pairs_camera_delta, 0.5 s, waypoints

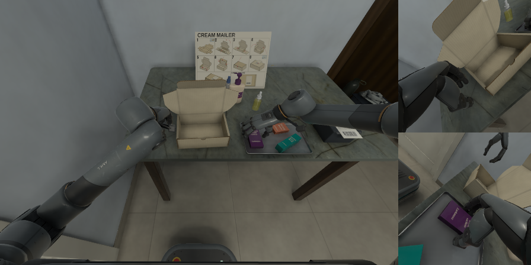R 252 13 722, 0 55 83, -100 1 -1, 68, tips 17 5 124, 27 89 125, 6 89 125, -16 89 121. L -128 -9 612, -1 59 80, -15 79 -59, 35, tips 17 -21 123, 26 -72 124, 6 -73 125, -15 -73 121. Base. Head 0 50. Camera 1332, 0 -64 -76

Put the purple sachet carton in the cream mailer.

R: position x=+0 y=+2 z=+2 rotation rx=+0.0 ry=+0.2 rz=-0.2 grip=-22 thumb thumb_x=+0 thumb_y=+13 thumb_z=+0 index index_x=-1 index_y=-13 index_z=+0 middle middle_x=+0 middle_y=-13 middle_z=+0 ring ring_x=+1 ring_y=-13 ring_z=+0 | L: position x=+0 y=+0 z=+0 grip=-1 thumb thumb_x=+0 thumb_y=+0 thumb_z=+0 index index_x=+0 index_y=+0 index_z=+0 middle middle_x=+0 middle_y=+1 middle_z=+0 ring ring_x=+0 ring_y=+0 ring_z=+0 | base forward=+0 left=+0 turn_left=+0.0 | head pan=+0.0 tilt=-0.1
